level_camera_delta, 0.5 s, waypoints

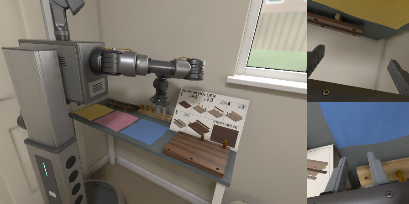R 69 466 971, 7 99 11, -85 1 52, 34. L -474 460 1226, 44 50 75, -88 5 48, 110. Base. Camera 576, 1 37 93, 100 -3 0

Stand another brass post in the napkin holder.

R454513601500500500500 L500501500500500500500 B500500500
